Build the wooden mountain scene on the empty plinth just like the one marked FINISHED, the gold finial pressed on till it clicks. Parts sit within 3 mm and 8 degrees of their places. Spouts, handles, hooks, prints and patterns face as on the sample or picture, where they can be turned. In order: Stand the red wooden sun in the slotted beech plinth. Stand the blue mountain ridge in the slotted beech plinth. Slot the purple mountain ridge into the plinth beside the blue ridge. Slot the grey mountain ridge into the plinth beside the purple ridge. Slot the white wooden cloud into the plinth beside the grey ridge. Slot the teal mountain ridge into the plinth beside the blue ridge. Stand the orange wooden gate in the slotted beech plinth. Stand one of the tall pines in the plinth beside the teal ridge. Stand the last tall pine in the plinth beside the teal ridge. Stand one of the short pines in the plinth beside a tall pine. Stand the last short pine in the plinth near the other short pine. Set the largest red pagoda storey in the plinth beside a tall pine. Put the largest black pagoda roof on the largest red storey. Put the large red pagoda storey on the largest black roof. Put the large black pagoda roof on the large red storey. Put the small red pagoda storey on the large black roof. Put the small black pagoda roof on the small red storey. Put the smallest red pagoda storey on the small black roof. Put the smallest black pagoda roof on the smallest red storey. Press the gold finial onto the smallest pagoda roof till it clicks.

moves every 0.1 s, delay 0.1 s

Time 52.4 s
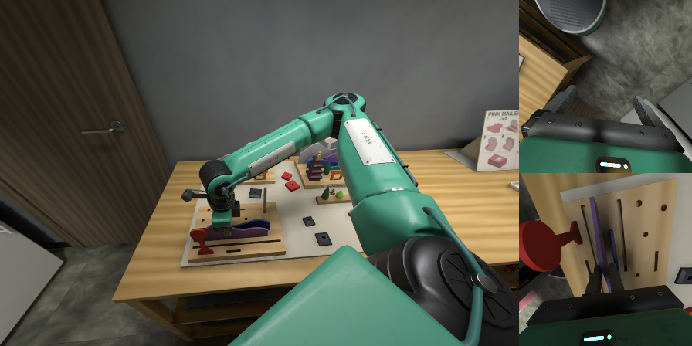C539 R477623326500600499491501600016e557545366 L372581255500600500417500444110e352547167 E466539

hold
R501499500
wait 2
R501494500
R501488500e502493499
R501482499e502488498
R501477500e505487498
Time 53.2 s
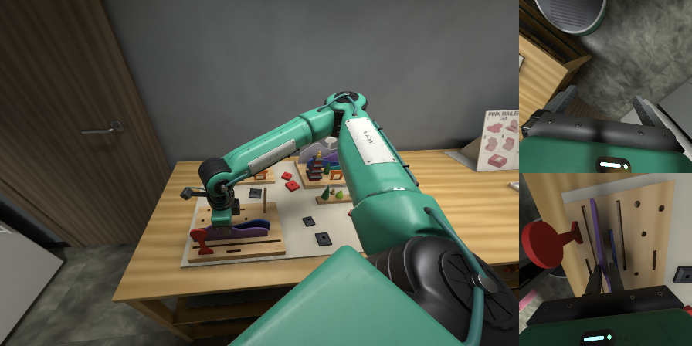C539 R477619326500600499491501600016e558542365 L372581255500600500417500444110e352547166 E466539

R502473505e508488497
R502472513e510488496
R502476526
R502482539
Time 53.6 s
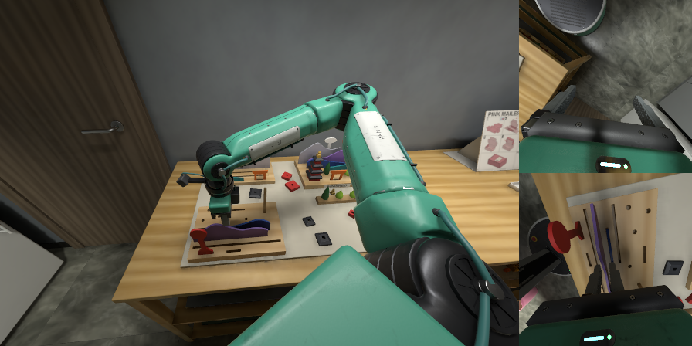C539 R477608331500600500491500600016e563537364 L372581255500600500417500444110e352547167 E466539

R503487547
R504490550
R504492550
R503493551
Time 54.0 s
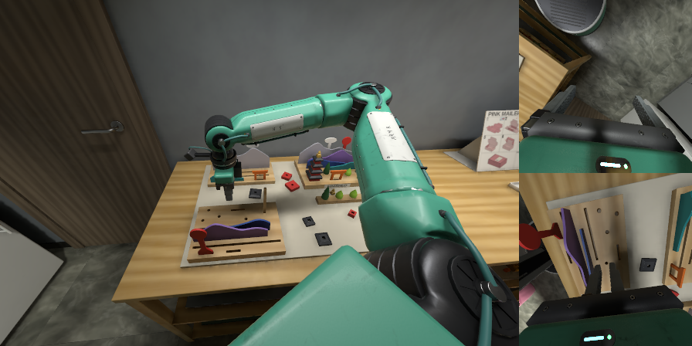C539 R478603351500600499491501600016e570539363 L372581255500600500417500444110e352547166 E466539

R503494551e502502500
R503495551500500501500
R503496551
R503497551
